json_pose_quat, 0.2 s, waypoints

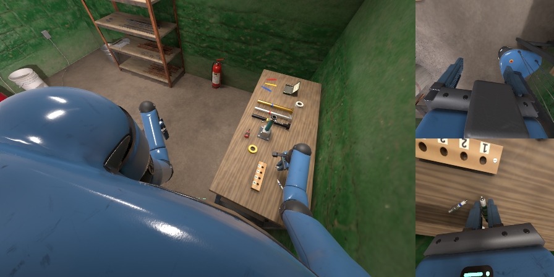R 585 -183 82, -2 4 -100, 89 45 0, 17. L 361 544 178, 0 0 -100, 0 -100 0, 94. Base. Camera 89 35 917, 45 27 -85, 52 -86 0
{"right": {"position": [0.585, -0.183, 0.082], "rotation": [0.018, -0.525, -0.851, -0.011], "gripper": 0.017}, "left": {"position": [0.361, 0.544, 0.178], "rotation": [0.000, -1.000, 0.000, 0.000], "gripper": 0.094}, "base": [0.000, 0.000, 0.000]}

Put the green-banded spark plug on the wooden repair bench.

{"right": {"position": [0.590, -0.191, 0.072], "rotation": [-0.044, -0.491, -0.870, 0.022], "gripper": 0.001}, "left": {"position": [0.361, 0.545, 0.178]}}
